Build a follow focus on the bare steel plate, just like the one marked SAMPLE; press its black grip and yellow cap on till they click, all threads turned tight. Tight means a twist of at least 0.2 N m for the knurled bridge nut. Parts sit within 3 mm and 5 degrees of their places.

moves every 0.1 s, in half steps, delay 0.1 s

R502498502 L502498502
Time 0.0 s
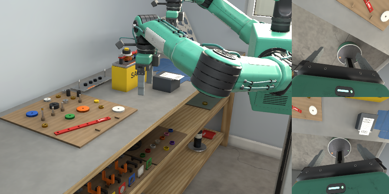C522 R531579622500600499524501597110e581539700 L501602522501600500524500597110e544559440

B502500496
B509499485
R502500502 B518498471
B526497458
B532497447
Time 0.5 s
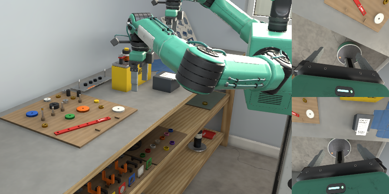C522 R530578631500600500530500595110e584539704 L494602533500600500530500596110e534559446

B538496437
B541495431
B542494429
B542494430
B540494433
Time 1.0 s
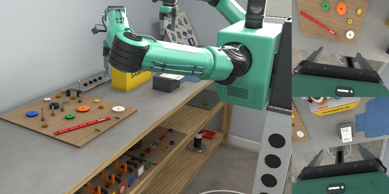C522 R529579667500600499553500585110e599539723 L470602581501600500553500585110e489559485

B536495439
B531497448
B524498461
B515498475
B506499488
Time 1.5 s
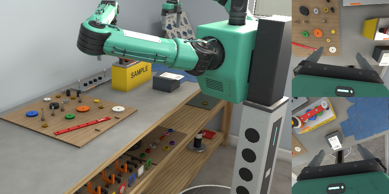C522 R535579694500600499569501573110e617539736 L460602621501600499568500573110e458559526

hold
hold
hold
hold
hold
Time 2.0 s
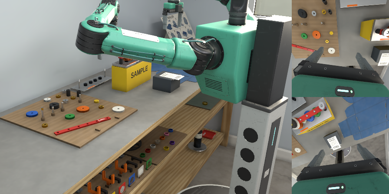C522 R536579695500600500570501572110e619539737 L461602623501600500569500572110e456559531

hold
hold
hold
hold
L489482488500504500460
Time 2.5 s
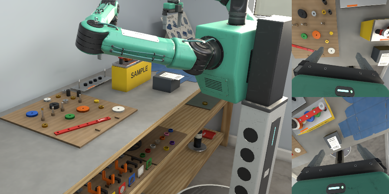C522 R536579695500600500569501572110e619539737 L461602623501600499569500572110e456559531

L474470475500510500460
L450488450500520500460
L429516431501528502460
L417534422500530500460
L414540422498530501476e518532447
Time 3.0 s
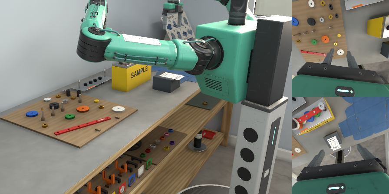C522 R536579695500600499569501572110e619539737 L447601611501600500580499560033e458563522

L415542423500530503500e520526450
L417540425500530503500e519524456
L417540422500530503500
L415540423500530503500
L415542423498530501500
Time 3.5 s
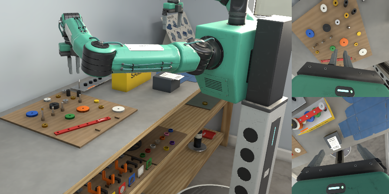C522 R536579695500600500570501572110e619539737 L423614589500600500594500534020e464571507

L415542423498532501500
L417542425501532502500
L418542427501530502500
L429542435500526503500e498502504
L445542449500520503500e494496509
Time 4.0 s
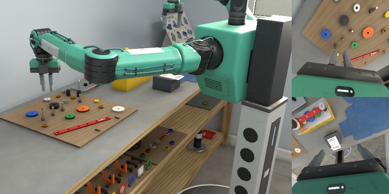C522 R536579695500600500569501572110e619539737 L400626568501600500600499505020e466576503

L466540471500512503500e493500510
L483536488500506503500e493508508
L496520498
L502506499
hold
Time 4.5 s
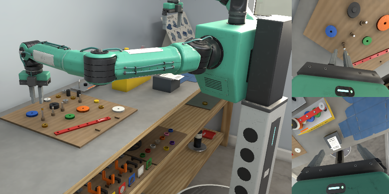C522 R536579695500600500569501572110e619538737 L393636562500600500600500497020e466577504

hold
hold
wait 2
L504494502
hold
hold
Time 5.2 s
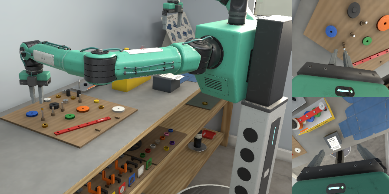C522 R536579695500600500569501572110e619538737 L393635562500600500600500497020e466577503

hold
L518514504
L532532509
L524540505
L508540501
L503526500
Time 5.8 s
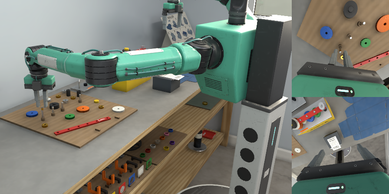C522 R536579695500600500569501572110e619538737 L397641563500600500600500497020e467578502

L503508500500500500480
hold
hold
hold
L504494499
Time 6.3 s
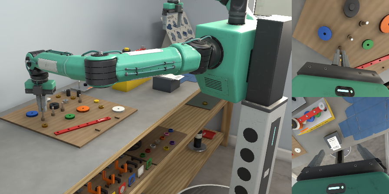C522 R536579695500600500569501572110e619538737 L397645563500600500600500497007e467579502

L504480499
L504462502
L509446518500504500500
L514438542500506500500
L521450574500510500500e477480540
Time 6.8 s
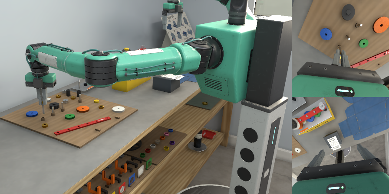C522 R536579695500600500569501572110e619538737 L398637566500600500600500495007e467578502

L528468604500516500500
L530480617500518500500
L533490618500516500500
L532492616500516500500e465482581
L532490616500518500500e469484583
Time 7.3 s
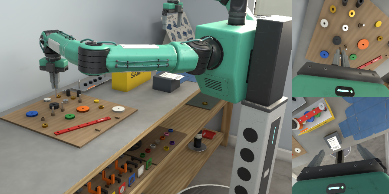C522 R536579695500600500569501572110e619539737 L405630595500600500598500481007e459573516

L533490618500518500500e473484588
L533494618502516499500
L533492618503516500500
L532492616501516502500
L532492616501518502500e489490606
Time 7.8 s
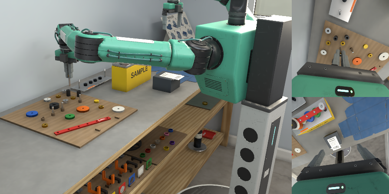C522 R536579695500600500569501572110e619539737 L413629628500600500594500465007e452570540

L533494618500518500500e495490611
L532496616500516500500e501498612
L531502612501516502500e506506608
L527516592501514502500e509510593
L521526569501510502500
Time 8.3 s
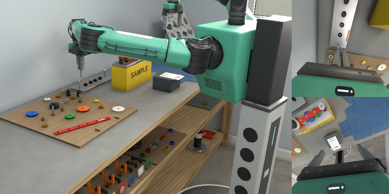C522 R536579695500600500569501572110e619539737 L421629660500600500587500450007e451568569

L513534540
L505536516502502499500
L502524503502502499500
hold
hold
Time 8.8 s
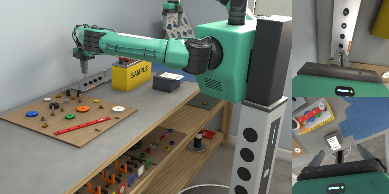C522 R536579695500600500569501572110e619539737 L423637668501600500585500447007e452573579

hold
L502498499
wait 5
L503498498
hold
hold
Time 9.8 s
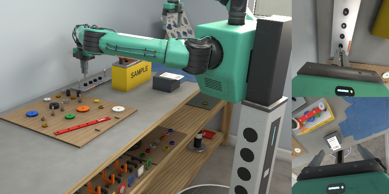C522 R536579695500600499569501572110e619539737 L423637668500600500585500447007e452573579

hold
L503500498
L503506498
L503510498
L503510498
L504508499
L504508499
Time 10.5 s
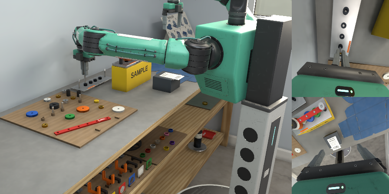C522 R536579695500600499569501572110e619539737 L423640667500600500585500447007e452574579

L504506499
L503506498
L502506499
L503508498
L503506498
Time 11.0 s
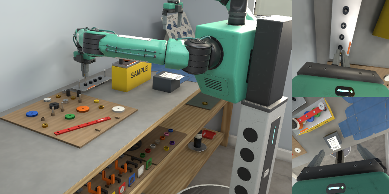C522 R536579695500600499569501572110e619539737 L423642667500600500585500447007e452575579

L503506498
L503508498
L503506498
hold
hold
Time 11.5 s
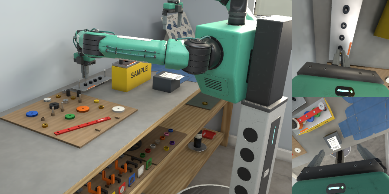C522 R536579695500600500569501572110e619539737 L423644667500600501585500447007e452576579

L502500499
L502498499498500501510
hold
L503496498500500500500
hold
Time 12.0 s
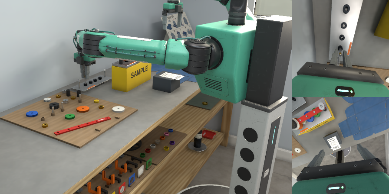C522 R536579695500600499569501572110e619539737 L423644667500600500585500447017e452576579

L502494499
L502478499e502490509
L502460496e503476500
L504446472
L504444445500498500503
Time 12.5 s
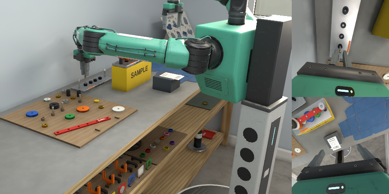C522 R536579695500600499569501572110e619538737 L423638666500600500585500447017e452573578

L503464418
L505488399500498500500
L505500394500498500500
L505504394e503504403
L505504394499498498500e508504407
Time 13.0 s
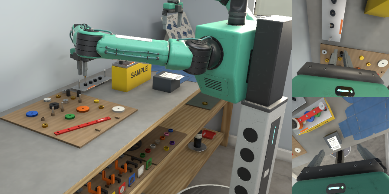C522 R536579695500600499569501572110e619539737 L424633642500600501586501449020e450570555

L507506395499496498500e513506408
L506512401
L504518412498498501500
L504528442
L504532472
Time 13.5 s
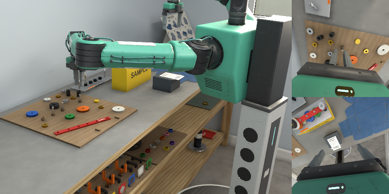C522 R536579695500600500570501572110e619539737 L425637615499600500587501451020e454572528

L503520490
L502506496
hold
hold
L503498500
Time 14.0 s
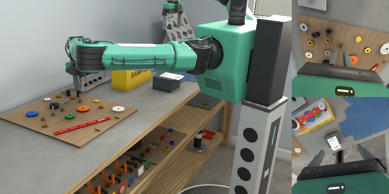C522 R536579695500600500570501572110e619539737 L425641613500600500587500451020e455574525

hold
hold
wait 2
L504514499
L507530500
L506534501
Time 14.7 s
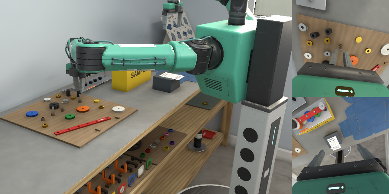C522 R536579695500600500569501572110e619539737 L425644613500600500587500451020e455575525

L503528500
L503518500
L503504500500500500480
L503498500
hold
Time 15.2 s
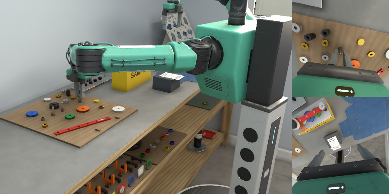C522 R536579695500600500569501572110e619539737 L426649613500600500587500451008e455577526

hold
L503494500
L503482500e500490503
L504464502e500486503
L503450518e496482515
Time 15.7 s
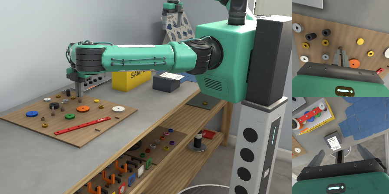C522 R536579695500600500569501572110e619539737 L426647613500600500587500451006e455576526

L505448541
L505458574500500500500
L507472600
L508486611
L508492611e487494612
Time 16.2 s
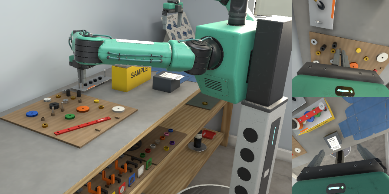C522 R536579695500600500570501572110e619539737 L426637631500600499587499451006e452572539

L508494611e494494612
L508494611e501496614
L508498611e507502617
L509502608e513510615
L507510592e517516600
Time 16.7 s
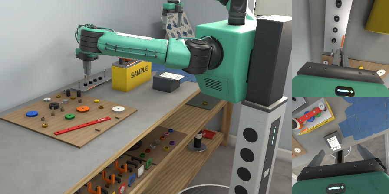C522 R536579695500600500569501572110e619539737 L428636663500600499587499451006e451571570

L505520571e518516581
L503528540
L500530517
L500520503
L502506499
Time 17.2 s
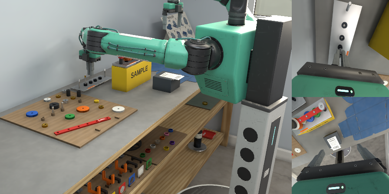C522 R536579695500600499569501572110e619539737 L429643677500600500587500451006e454575587

hold
L502498499
hold
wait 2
L502500499
L502504499
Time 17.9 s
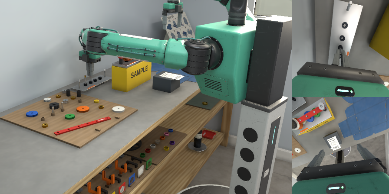C522 R536579695500600499570501572110e619539737 L428643677500600500587500451006e454575587

L500508500
L502508499
L502506499
L502506499
L502510499
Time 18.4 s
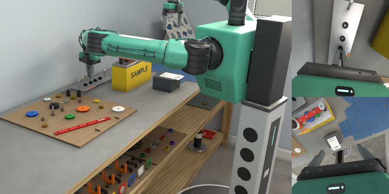C522 R536579695500600499569501572110e619539737 L428645677500600500587500451006e454576588

L502512499
L502506499
L502504499
L502504499
hold
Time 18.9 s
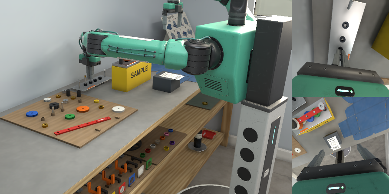C522 R536579695500600499569501572110e619539737 L428648677500600500587500451006e454578588

hold
L502500499
L502498499500500500510
hold
L502496499
hold
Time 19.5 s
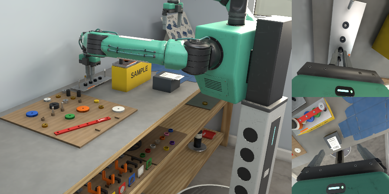C522 R536579695500600499570501572110e619539737 L428648677500600500587500451016e454578588

L503494498
L502482499
L501464494
L498448474e494476479
L492444446500500500503e488472454
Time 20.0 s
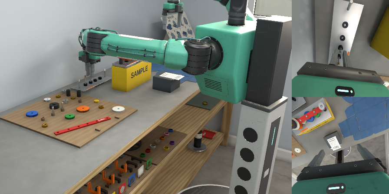C522 R536579695500600499569501572110e619539737 L428643676500600500587500450016e454576587

L484458412e484476422
L480480386e483490398
L476492374e488500387
L474496372e495502389
L477496372e503502390
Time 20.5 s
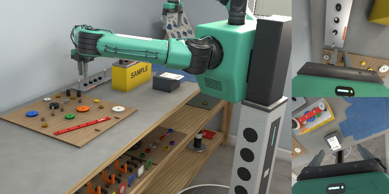C522 R536579695500600499569501572110e619538737 L423635648500600500587501451019e450571562

L478494374e510504393
L478496374e515508399
L477496375e522508399
L477496375e525512406
L478496377e530512410
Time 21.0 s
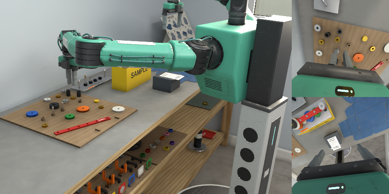C522 R536579695500600499569501572110e619539737 L416635613500600500587500451019e454572531

L481502387e531510422
L484510405
L491522437
L497530470
L500522490
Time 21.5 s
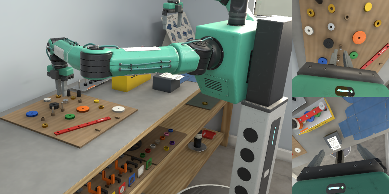C522 R536579695500600500569501572110e619539737 L411639589500600500587500451019e462576511

L500506497
hold
L503498498
hold
L503498500
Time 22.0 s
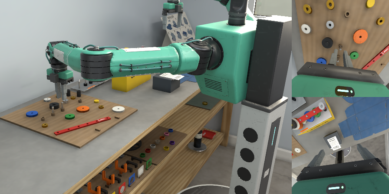C522 R536579695500600500569501572110e619539737 L411641587500600500587500451019e462576510

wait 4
L503496500
hold
hold
hold
L504514502
L504530502
L504536499
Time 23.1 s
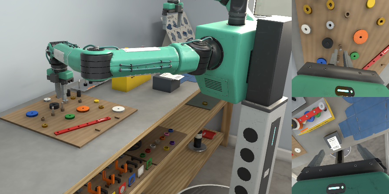C522 R536579695500600500569501572110e619539737 L411642588500600500587500451019e462577510

L503530500
L503516500
L503504500501500502480
hold
hold
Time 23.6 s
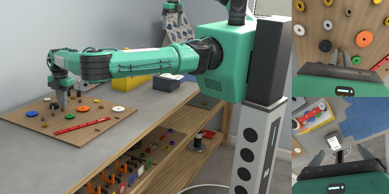C522 R536579695500600500569501572110e619539737 L411649588500600500587500451012e462578511

hold
L503494500
L503480500
L505464504
L510450523
